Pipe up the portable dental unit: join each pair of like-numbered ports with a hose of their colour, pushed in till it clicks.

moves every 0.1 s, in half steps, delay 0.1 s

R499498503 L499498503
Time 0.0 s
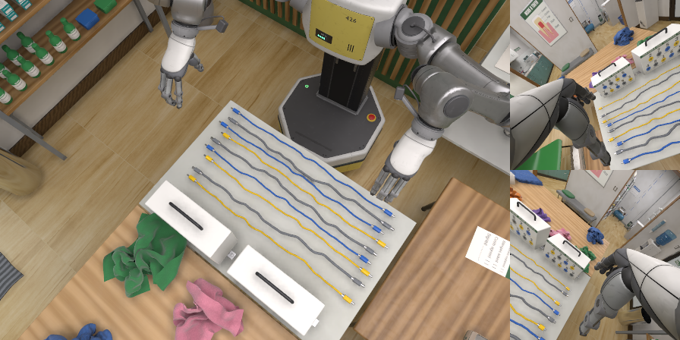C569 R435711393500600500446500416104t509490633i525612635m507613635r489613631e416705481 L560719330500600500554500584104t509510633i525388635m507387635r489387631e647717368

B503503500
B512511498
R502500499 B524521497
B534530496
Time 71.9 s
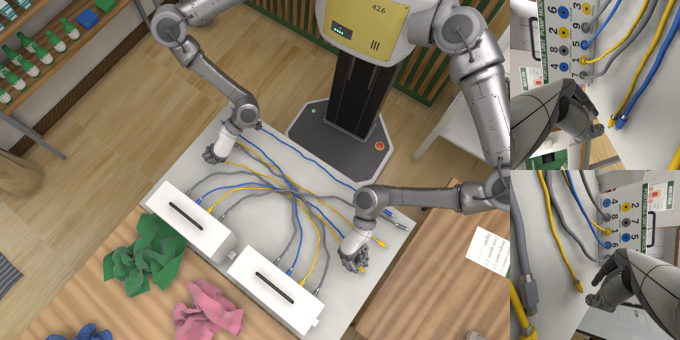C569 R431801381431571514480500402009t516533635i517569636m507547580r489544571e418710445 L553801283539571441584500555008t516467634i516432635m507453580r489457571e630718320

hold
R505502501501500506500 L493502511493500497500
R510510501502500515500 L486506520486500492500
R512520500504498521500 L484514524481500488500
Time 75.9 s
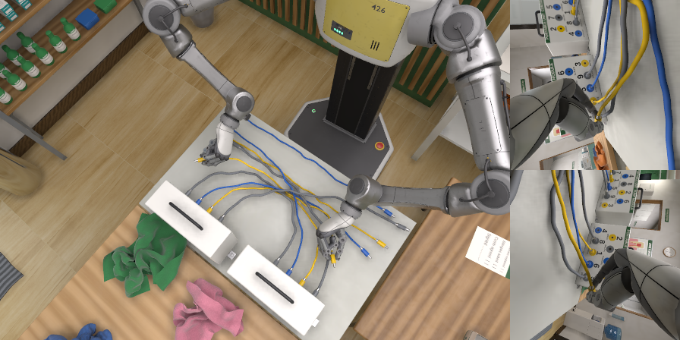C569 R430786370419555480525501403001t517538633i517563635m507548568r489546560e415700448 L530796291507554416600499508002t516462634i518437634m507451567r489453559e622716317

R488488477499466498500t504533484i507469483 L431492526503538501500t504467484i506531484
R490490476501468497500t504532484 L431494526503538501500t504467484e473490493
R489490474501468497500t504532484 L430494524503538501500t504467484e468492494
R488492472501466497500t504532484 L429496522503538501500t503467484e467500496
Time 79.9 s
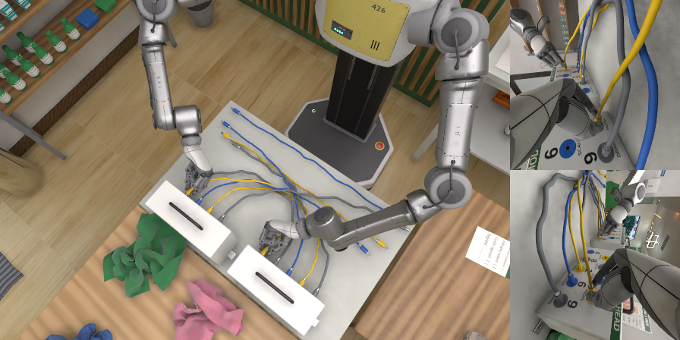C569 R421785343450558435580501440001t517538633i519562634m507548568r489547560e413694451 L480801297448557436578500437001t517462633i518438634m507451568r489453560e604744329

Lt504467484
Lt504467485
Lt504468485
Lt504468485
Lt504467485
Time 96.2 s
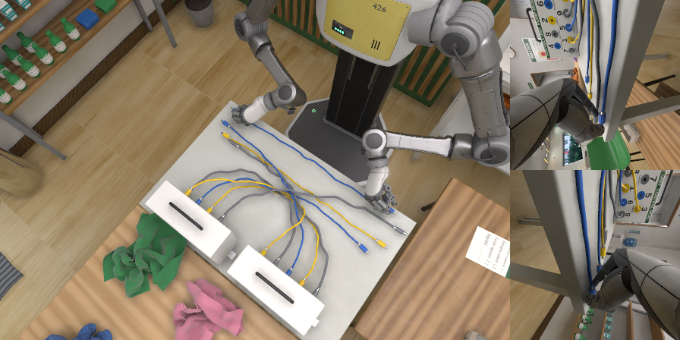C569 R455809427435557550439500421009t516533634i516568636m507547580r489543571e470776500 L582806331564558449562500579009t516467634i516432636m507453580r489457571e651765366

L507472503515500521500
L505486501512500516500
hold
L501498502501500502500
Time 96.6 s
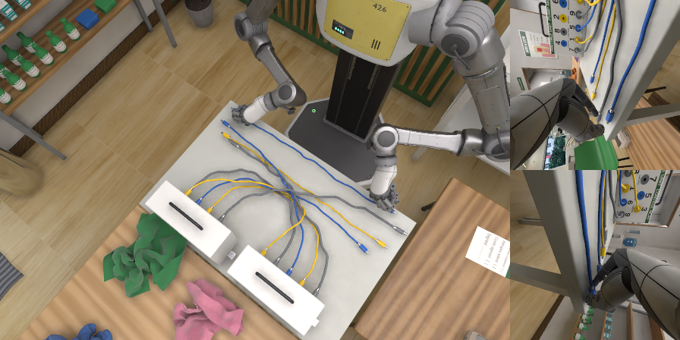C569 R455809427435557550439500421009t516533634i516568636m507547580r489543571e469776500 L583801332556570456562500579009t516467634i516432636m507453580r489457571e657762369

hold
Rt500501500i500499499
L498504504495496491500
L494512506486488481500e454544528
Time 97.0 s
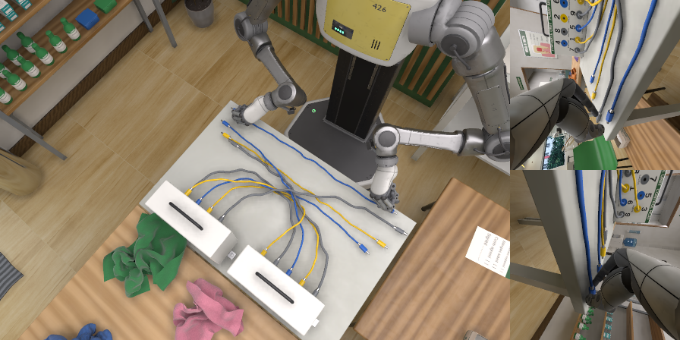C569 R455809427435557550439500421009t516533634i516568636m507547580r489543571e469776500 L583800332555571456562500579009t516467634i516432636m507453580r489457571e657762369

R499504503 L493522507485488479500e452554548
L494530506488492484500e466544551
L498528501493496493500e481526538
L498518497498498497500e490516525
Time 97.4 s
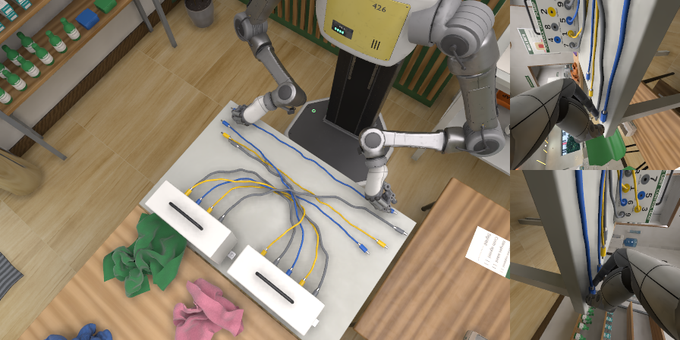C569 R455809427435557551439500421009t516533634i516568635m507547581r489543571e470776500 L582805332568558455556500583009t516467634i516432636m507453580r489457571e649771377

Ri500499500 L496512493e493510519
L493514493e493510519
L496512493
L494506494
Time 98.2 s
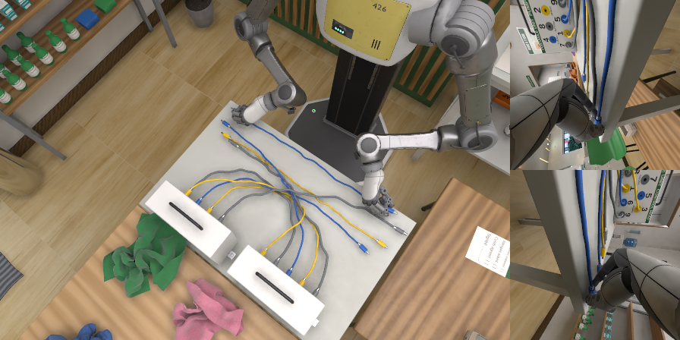C569 R455809427435557550439500421008t516533634i516568636m507547580r489543571e469776500 L581809330568557455555500583009t516467634i516432635m507453580r489457571e646774382

hold
Rt501502500i501497500e509502506 L501502502t500499500
R499502503t501505500i501494500 L501500502t501496500i501504500
Rt501505500i501493500e518506510 Lt501495500i501505500
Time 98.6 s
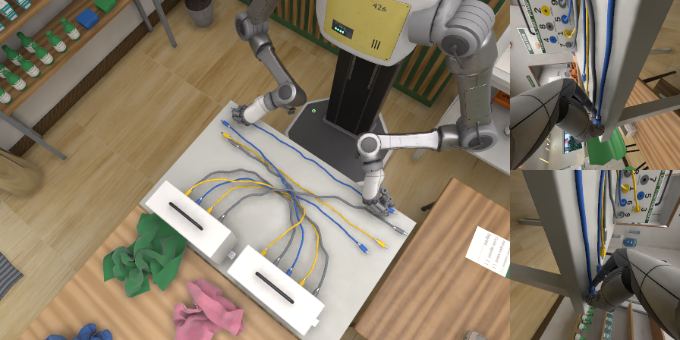C569 R455809426435557550439500421007t516534634i516567636m507547580r489543571e470776501 L581809331568557454555500583009t516467634i516431635m507453580r489457571e647774382

Rt501505500i501491499 Lt501495500i501506500
Rt500501500e521506511 Lt500500499i501507500
R500502504t501514495i503481493m500500498r500500499e523506511 L502500503t500500499i501508499
R500490504t503528488i506469486m500500496r500500497e528506511 L501490502i501509499e499504514
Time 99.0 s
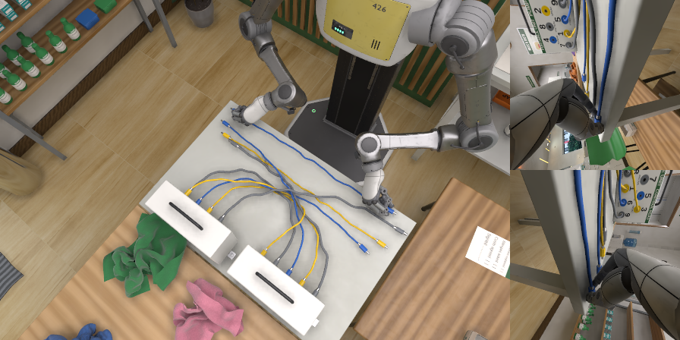C569 R455809426435557550439500421003t516536635i517564637m507547580r489543571e474777502 L581809331568557454555500583005t516464634i516434637m507453580r489457571e647774382

R500476500500496500500t505538481i509460478e530508510 L500476500500502500500t500501500i501508499e500508523
R502452487500490500500t504535484i507466482m500500497r500500497e534510505 L492454495500510500500t501486496i502513495m500500498r500500499e503500505
R504434476501484502500t503527489i505473487m500500497r500500497e537512499 L485440491499518498500t503476492i504520491m500500496r500500497
R505430462502476503500t502519493i504479492m500500497r500500497e535512493 L477440481498526497500t502479493i503515493
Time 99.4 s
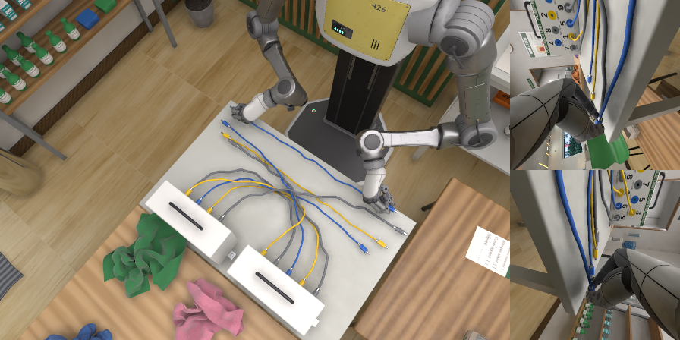C569 R455803425434557548441500419001t516538634i517562636m507547577r489544568e480779504 L580804330567557453558500582004t516467634i517440636m507453580r489457571e647775384

R505432450502468503500t502523491i504476489m500500497r500500497e507506484 L471446476496534498500t502481494m500500497r500500497
R505442443502464503500t503527489i504472487m500500497r500501497 L468454470497536499500t502481493i502519492m500500497r500500497
R505454439499464503500t504530487i504468484m500500497r500501497 L464464468499536498500t502478492i503523490m500500497r500500497
R504466434501464502500t505533484i504465481m500500497r500501497 L460472466499538498500t503474490i504526488m500500497r500500497
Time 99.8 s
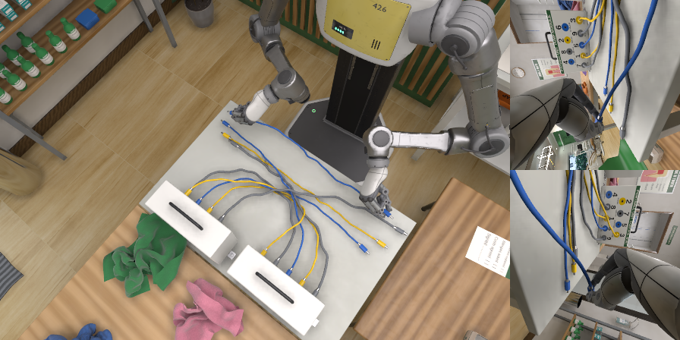C569 R455789414424555534460501408001t516538634i520562636m507547573r489544564e482781500 L574792324555556438575500567002t516464634i518439636m507453576r489457567e651769375

R504472430500464500500t505537482i507463479m500500497 L459476464500538500500t504471488i505529486m500500497r500499497
R504476425500464500500t505537482m500501497r500501498 L460482461500538500500t504468486i503533483m500500497r500499497
R503480423499466498500t505537482e451488462 L459484459501538502500t505465483i506536480m500500497r500499497e519450444
R503484423499466498500t505537482r500502499e450484460 L458486458501538502500t505464483i507535481m500500497e517446443
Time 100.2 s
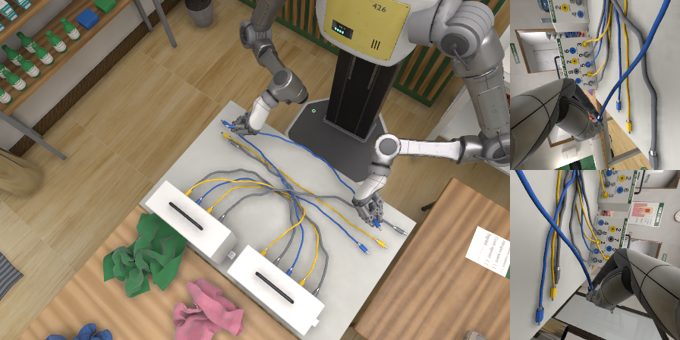C569 R456783396417554511488502401001t516538634i517562636m507548569r489545561e474779493 L563787314535555424591499541001t516463634i517439636m507453571r489456563e654761365

R503486421499464498500t505537482e451482462 L454488455501538502500t505464483m500499497r500499498e513446445
R502488419499464498500t505537482e451480462 L454488455501538502500t505465483
R502490419499464498500t505537482e450478460 L456490454503538501500t505465483r500498499
R504492418498464497500t505537482e450474460 L455492453503538501500t505465483m500499499
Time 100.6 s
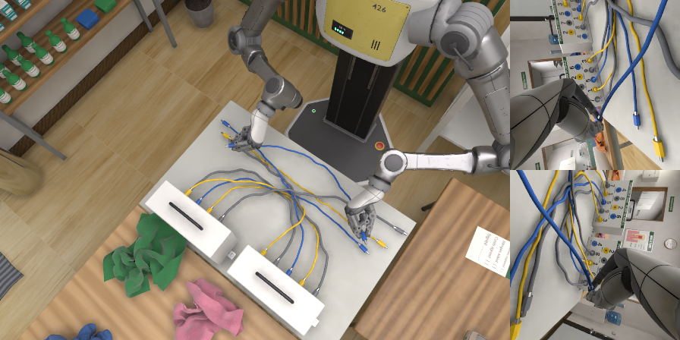C569 R457780378417555490513502401001t516538634i517562636m507549568r489547560e464776484 L553785304513555418599499515001t516463633i518439636m507452568r489455561e657750353

R503494416498464497500t505537482 L454494451501538502500t505465483
R501496417498462497500t505537482 L454494451501540502500t505465483
R501500417500462496500t505537482 L454494451503540501500t505465483
R498506417501464497500t505537482 L452492452503538501500t505465483
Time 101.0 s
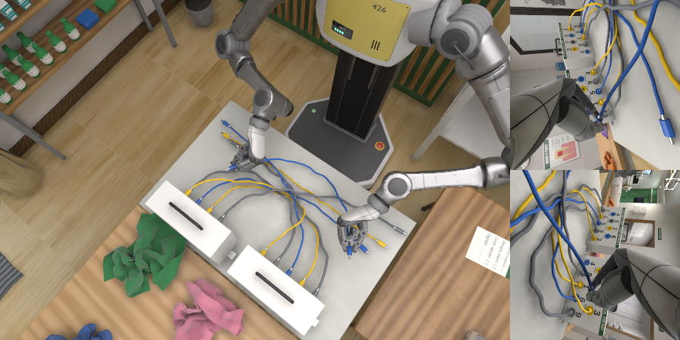C569 R458779358423556468539501408001t516538634i517562636m507549568r489547560e454770474 L542784294489556418599499486002t516463633i518439636m507451568r489453560e656740344

R498512417499464498500t505537482 L452494452503538501500t505465483
R497520418498464497500t505537482 L451496450503538501500t505465483
R495528419500464496500t505537482 L452498452503538501500t505465483
R494538424500466496500t505537482 L454498455503534501500t505465483
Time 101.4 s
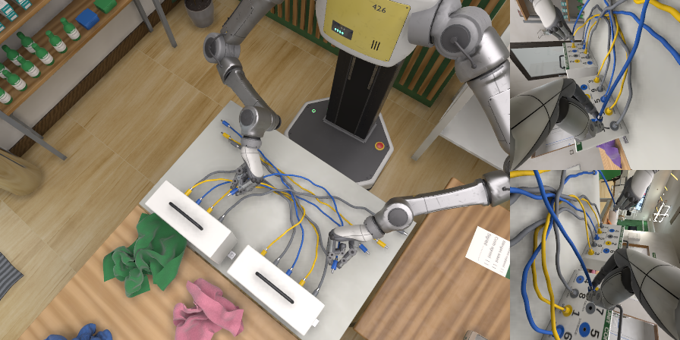C569 R459782339434556450561501421001t516538634i517562636m507549568r489547560e446763465 L530783283468557424592499460002t516463633i518439636m507451567r489453560e651731334

R494546433499470498500t505537482 L457500461501530502500t505465483
R494552448499474498500t505537482 L464500468501526502500t506465483
R495554461501480497500t505537482 L472502477502520499500t506465483
R493552474501486497500t505537482 L479502485502514499500t506465483
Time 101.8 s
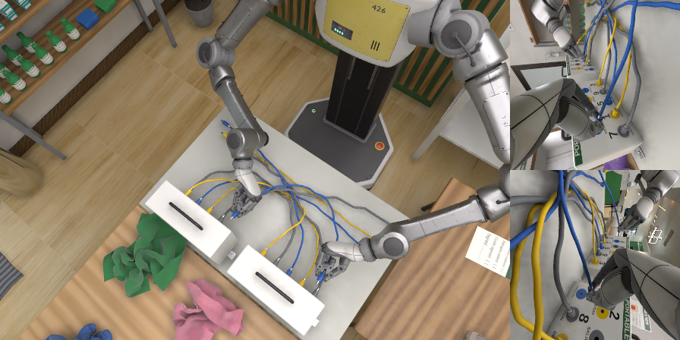C569 R458792325446557438576501435001t516538634i517562636m507549568r489547560e442758456 L521784275452557433581500442002t516463633i518439636m507451567r489453560e641724326

R494548483499490498500t506537482 L483502492500510500500t505468485i506532483
R494528490499494498500t506537482 L487500494500506500500t504475490i504525488m500500499r500500499
R496510493t505534484i507466482 L491498494t503483494i502517493
R495500496t504526489i505473488m500500499r499500499 Lt503484495
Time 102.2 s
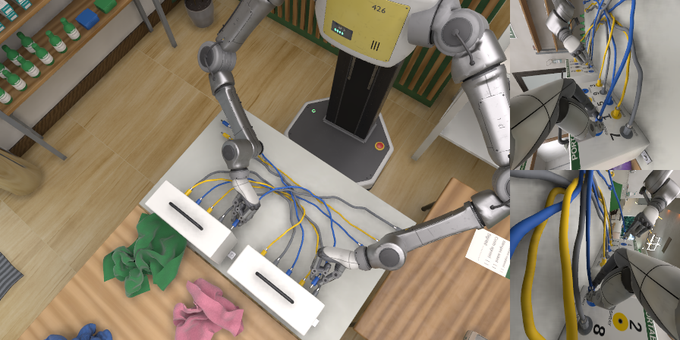C569 R457801321450557435580500440001t516538634i517562636m507549568r489547560e443758452 L518785273448558437577500437002t516463633i518439636m507451567r489453560e635721322

Rt503518494i504481493m500501498
Rt503518494i503482493m500500499 Lm500500501
Rt503518494
Rt503518494i501481492
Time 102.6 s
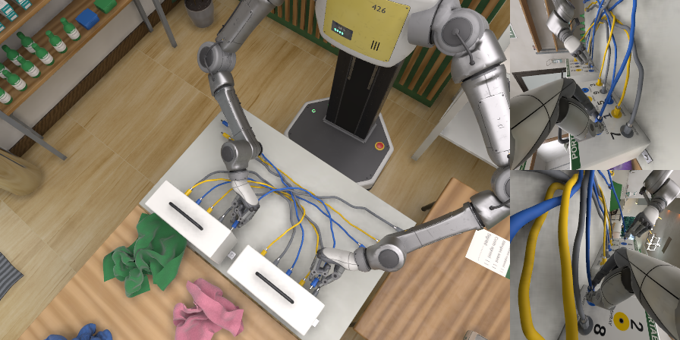C569 R457801320451557435580500440002t516537634i518562636m507549567r488547559e443757451 L518784272448558437577500436003t516464634i517439636m507451567r489453560e634721322

hold
hold
R497496499 L495502499t504483494i503516494
R492494495 L490502495
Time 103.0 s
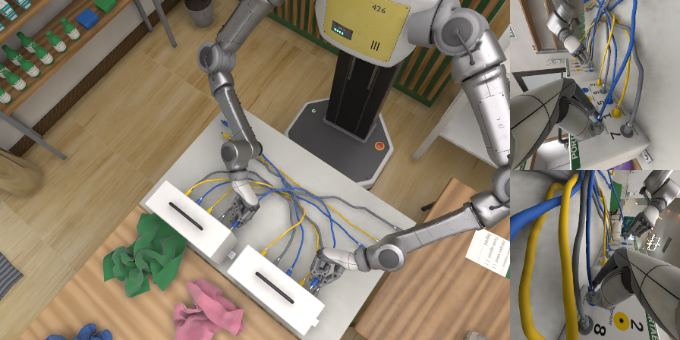C569 R457801320451558435580500440002t516537634i517562636m507549567r488547559e443757451 L517785272448558437577500436003t516464634i517439636m507451567r489453560e634721322

R491496494 L488500496
R494498494 L489498497
R496498493 L491496496
R496496493 L493494497
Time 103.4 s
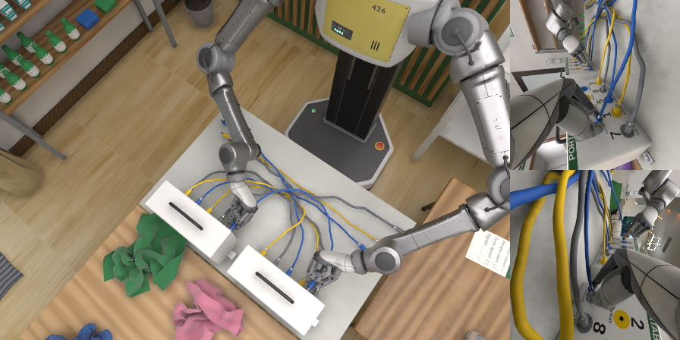C569 R455801318451558435580500440002t516537634i517562636m507549567r488547559e443756449 L515785271448558437577500436003t516463634i518438636m507451568r489453560e632721321

R494496494 L495494496
R492498495t504522491i504478491m500500501r500500501 L494496494t504481494i503519493
Rt504526490i505475489 Lt505478492i504522491r500500501
Rt505529488i506471487 Lt505474490i504526489
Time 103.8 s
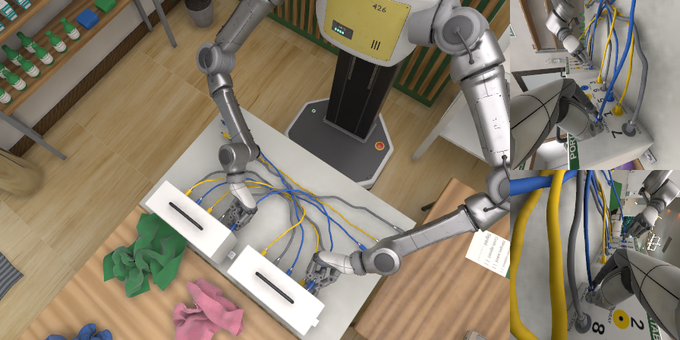C569 R455800317451558435580500440002t516538634i517562636m507549567r488547560e443756448 L515785270448558437577500436002t516463634i518438636m507451568r489453560e630721321

Rt505532485i506468484 Lt506472488i502531485
Rt506535483i508465482 Lt506469485i496533481
Rt506537482i508463480 Lt507466483i503537479
Rt506536482 Li507536480
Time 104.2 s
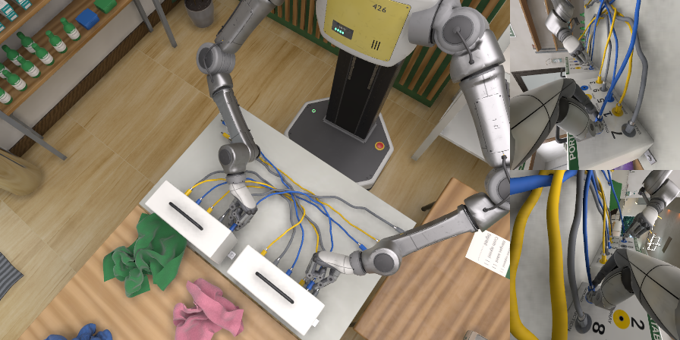C569 R455800317451558435580500440001t517538634i517562636m507549568r488547560e443756448 L514785270448558437577500436002t516462633i518438636m507451568r489453560e630721321

Rt506536483 Li507535481
Rt506536483
R493498497t506536483
R492498495t506536482
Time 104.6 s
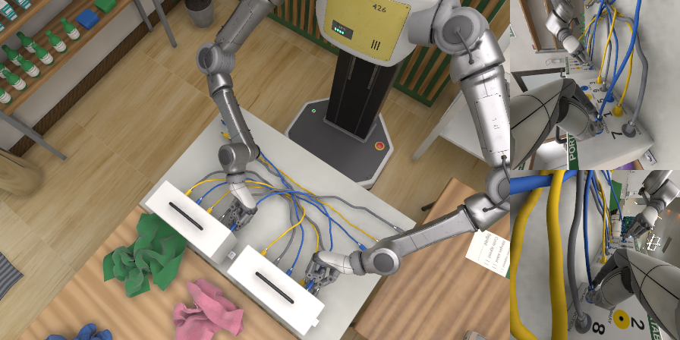C569 R455800317451558435580500440001t517538634i517562636m507549568r488547560e443756448 L514785270448558437577500436001t517462633i517438636m507451568r489453560e630721321

R491498494t506536482
Rt506536482
Rt506536483
Rt506536483
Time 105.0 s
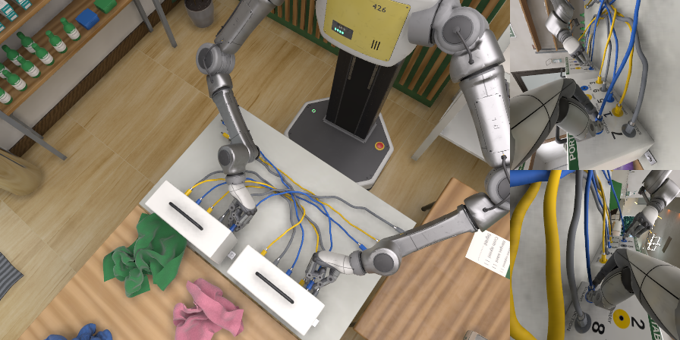C569 R455800316451558435580500440001t517539634i517562636m507549568r488547560e442755447 L514785270448558437577500436001t517462633i517438636m507451568r489453560e630721321

Rt506536483
Rt506536483
Rt506536483 L499494494
Rt506536483 L499492494
R491498496t506536483 L496492490
R489498493t506536483 L492494484
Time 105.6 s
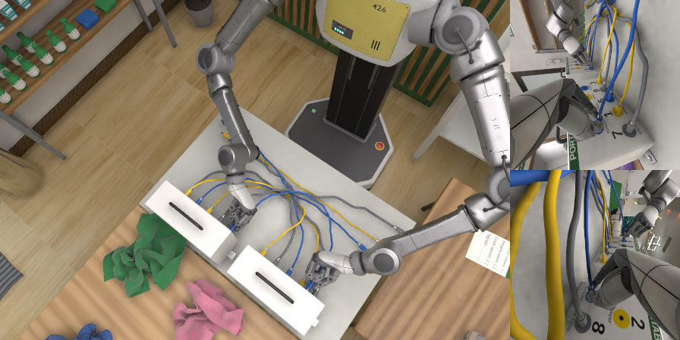C569 R455800316451558435580500440001t517539634i517562636m507549568r488547560e442755447 L514785270448558438577500436001t517462633i517438636m507451568r489453560e630721321

R486498488t506536483 L489494481
R483498484t506536483 L487494480
R481498484t506536483 L487496480
R481498484t504535483i508462479 L487496480t504467484i508537479
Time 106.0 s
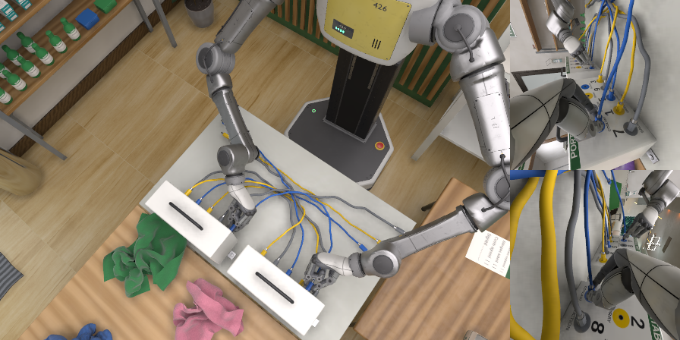C569 R454800316451558435580500440001t517539634i517562636m507549568r488547560e442755446 L514784269448558438577500436001t517462633i517438636m507451568r489453560e628720320

R481500484t504535483 L487498480t504467484
R481500481t504535483 L486498481t504467484
R481502481t504535483 L486500485t504467484
R484502486t504535483 L491500485t504467484
